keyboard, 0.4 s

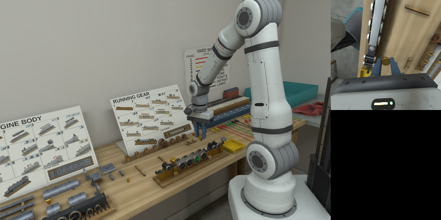R 124 441 883, 0 100 0, -79 -1 61, 24. Base. Camera 1403, -3 33 94, 100 9 0

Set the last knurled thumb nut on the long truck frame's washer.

> d10 s38 q39 x24
